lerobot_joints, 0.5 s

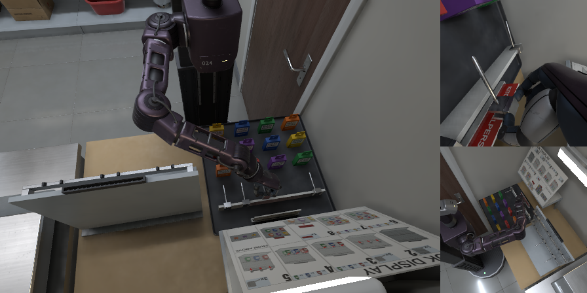R joints 93 16 -111 81 80 -25 -23, 593 78 980, 50 -2 -87, 4 100 0, 11, tips 14 22 91, 14 55 92, 5 38 53, -8 34 48, -18 34 43. Torso joints 710. Base. Camera 783 -149 1768, -44 13 -89, 21 98 4
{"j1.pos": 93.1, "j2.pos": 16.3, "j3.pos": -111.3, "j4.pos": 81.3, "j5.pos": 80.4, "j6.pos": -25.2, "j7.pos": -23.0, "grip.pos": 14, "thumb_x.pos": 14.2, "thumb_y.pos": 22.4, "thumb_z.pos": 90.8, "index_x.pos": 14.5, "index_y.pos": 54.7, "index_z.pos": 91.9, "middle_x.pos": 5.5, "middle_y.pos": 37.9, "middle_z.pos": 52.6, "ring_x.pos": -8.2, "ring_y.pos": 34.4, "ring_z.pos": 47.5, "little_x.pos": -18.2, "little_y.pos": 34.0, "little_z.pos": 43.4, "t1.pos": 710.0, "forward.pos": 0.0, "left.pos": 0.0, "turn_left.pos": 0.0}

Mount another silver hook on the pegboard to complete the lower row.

{"j1.pos": 105.6, "j2.pos": 32.3, "j3.pos": -110.7, "j4.pos": 102.6, "j5.pos": 84.4, "j6.pos": -31.4, "j7.pos": -20.7, "grip.pos": 0, "thumb_x.pos": 15.2, "thumb_y.pos": 31.5, "thumb_z.pos": 86.7, "index_x.pos": 16.5, "index_y.pos": 44.7, "index_z.pos": 86.9, "middle_x.pos": 5.5, "middle_y.pos": 37.9, "middle_z.pos": 52.5, "ring_x.pos": -8.2, "ring_y.pos": 35.8, "ring_z.pos": 46.4, "little_x.pos": -17.8, "little_y.pos": 33.9, "little_z.pos": 43.5, "t1.pos": 707.9, "forward.pos": -0.1, "left.pos": 0.1, "turn_left.pos": 0.0}
